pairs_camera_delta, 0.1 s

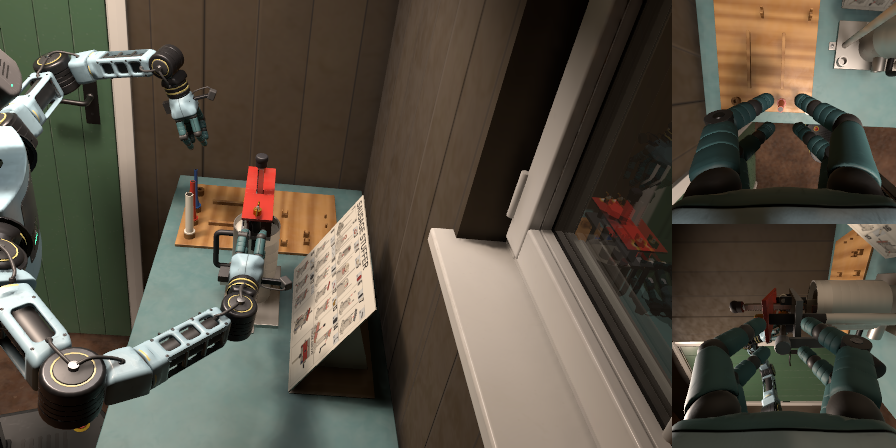R -173 42 1312, 3 -57 82, -13 81 57, 35, tips 18 -26 131, 19 25 131, -19 24 131, -19 -24 131. L -366 -222 1650, 22 78 58, 8 58 -81, 20, tips 19 18 131, 19 -18 131, -19 -18 131, -19 18 131. Base. Camera 1870, 13 -81 -57

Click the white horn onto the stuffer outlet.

R: position x=+0 y=+1 z=-1 rotation rx=+0.0 ry=+0.1 rz=+0.1 grip=+1 thumb thumb_x=+0 thumb_y=+0 thumb_z=+0 index index_x=+0 index_y=+1 index_z=+0 middle middle_x=+0 middle_y=+1 middle_z=+0 ring ring_x=+0 ring_y=-1 ring_z=+0 | L: position x=+0 y=+0 z=-1 rotation rx=+0.0 ry=+0.0 rz=+0.0 grip=+1 thumb thumb_x=-1 thumb_y=+0 thumb_z=+0 index index_x=+0 index_y=+0 index_z=+0 middle middle_x=+0 middle_y=-1 middle_z=-1 ring ring_x=+0 ring_y=+0 ring_z=+0 | base forward=+0 left=+0 turn_left=+0.0
